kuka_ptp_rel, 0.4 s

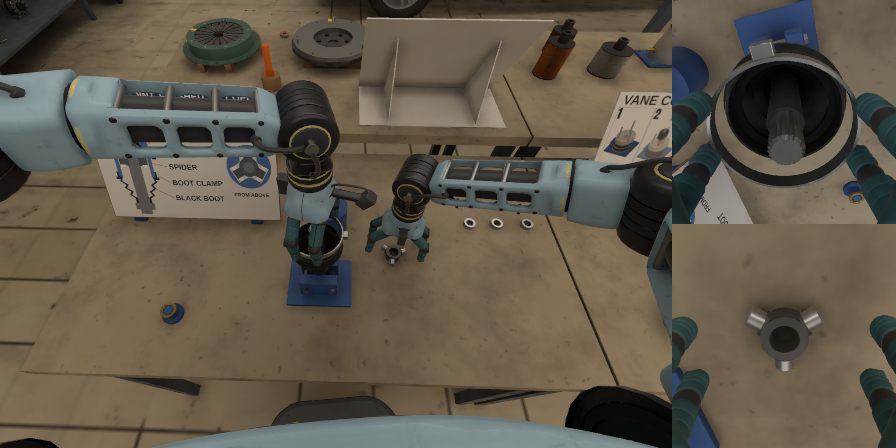R joints 75 39 -105 93 -104 67 -15, 463 -168 49, 0 0 -100, -28 -96 0, 100, tips 19 -58 131, 19 58 131, -19 58 131, -19 -58 131. L joints 98 19 -102 102 -84 79 -119, 408 6 217, -1 0 -100, -94 35 1, 82, tips 19 49 131, 19 -49 131, -19 -49 132, -19 48 132. Torso joints 753. Base. Head -4 56. Camera 125 -6 661, 55 -4 -83, -8 -100 0

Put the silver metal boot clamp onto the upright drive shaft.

L: PTP_REL {A1 -0.07, A2 0.09, A3 -0.04, A4 0.17, A5 -0.12, A6 -0.05, A7 0.10}
L: GRIP(67.1)
